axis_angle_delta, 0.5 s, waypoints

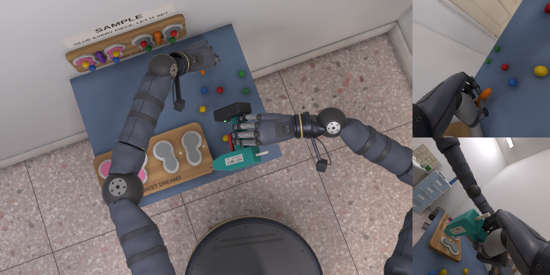R 481 30 944, 15 70 -70, -14 71 69, 22, tips 16 27 125, 21 64 126, 5 63 125, -13 61 122, -28 60 109. L 731 105 814, 34 4 -94, -12 99 0, 4, tips 18 -32 106, 18 -60 108, 7 -44 71, -10 -40 62, -21 -39 56. Base. Camera 318 136 2164, 14 -2 -99, -13 -99 0

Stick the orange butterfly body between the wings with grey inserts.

right position: -0.1 0.0 0.2; rotation: 0.15 -0.99 -0.02 0.2; gripper: 0.7; thumb: -0.1 3.4 -1.3; index: 0.0 -1.5 -0.5; middle: 0.0 -0.8 -0.4; ring: 0.0 -0.4 -0.1; little: 0.0 -0.2 0.0
left position: -10.5 3.7 1.5; rotation: -0.07 0.09 0.99 2.8; gripper: 0.0; thumb: 0.0 -0.5 -0.2; index: 0.1 0.7 -0.3; middle: 0.0 0.0 -0.5; ring: 0.0 0.0 -0.4; little: 0.0 0.0 -0.4
base: 0.0 0.0 0.0
